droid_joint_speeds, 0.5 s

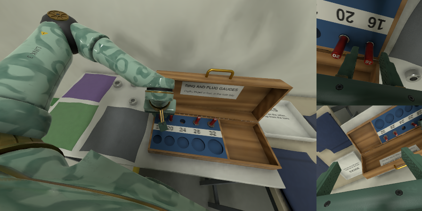R joints 169 42 -101 101 -93 144 -172, 296 -199 500, 12 1 -99, 0 100 1, 110. L joints 110 31 -113 130 -134 93 -91, 393 123 79, 24 7 -97, -27 96 1, 38. Torso joints 310. Base. Head 23 52. Camera 147 29 479, 57 24 -78, 39 -92 0

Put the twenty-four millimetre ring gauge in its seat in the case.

[0.00, 0.00, 0.00, 0.00, 0.00, 0.00, 0.00, 0.00, 0.21, 0.40, 0.11, 0.19, 0.29, 0.15, -0.01, 0.52, 0.000, 0.000, 0.000, 0.000, 0.00, 0.00]
